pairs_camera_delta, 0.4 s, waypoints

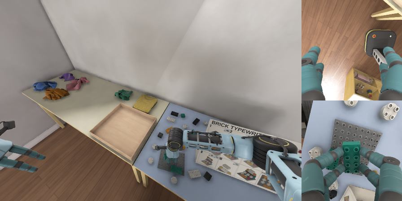R 113 328 621, 0 74 68, -2 -68 74, 24, tips 18 -21 130, 19 20 130, -19 21 130, -19 -20 130. L -455 214 358, 0 74 67, 100 -2 2, 112, tips 19 66 131, 19 -66 131, -19 -66 131, -19 66 131. Base. Camera 737, 0 -74 -67

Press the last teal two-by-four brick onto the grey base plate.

R: position x=-24 y=+38 z=-15 rotation rx=-0.3 ry=+11.4 rz=+10.9 grip=-15 thumb thumb_x=+0 thumb_y=+29 thumb_z=-14 index index_x=+0 index_y=-43 index_z=-29 middle middle_x=+0 middle_y=-43 middle_z=-28 ring ring_x=+0 ring_y=+42 ring_z=-28 | L: position x=+0 y=+0 z=+0 | base forward=+0 left=+0 turn_left=+0.0
